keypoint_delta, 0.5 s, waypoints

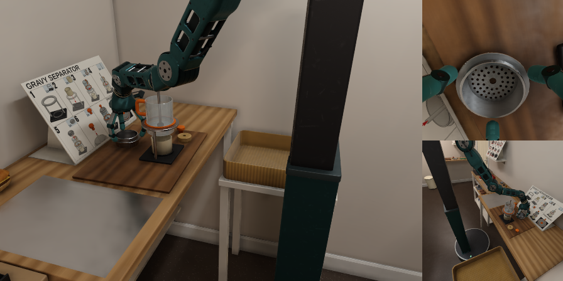R -303 535 1157, 0 100 0, 45 0 -89, 93, tips 0 -55 153, 48 27 153, -47 27 153. Base. Camera 589, 0 44 90, 100 -1 0

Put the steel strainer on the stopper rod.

R500506499504500493496500508t500505500i496498500m504498500 B500500500
